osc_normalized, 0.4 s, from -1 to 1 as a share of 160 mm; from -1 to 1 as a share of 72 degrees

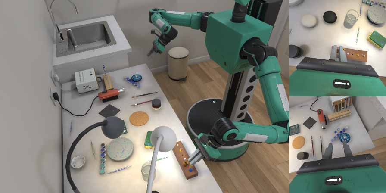R 541 -208 959, 69 -15 -71, -21 -98 1, 34. L 636 536 865, 66 -3 -75, -5 -100 -1, 8. Base. Camera 937 931 1697, -21 -71 -67, -93 35 -8

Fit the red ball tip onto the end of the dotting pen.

[0.003, 0.003, -0.001, 0.000, 0.000, 0.000, 0.38, 0.001, 0.007, 0.041, 0.000, -0.003, 0.000, 0.59, 0.000, 0.000, 0.000]
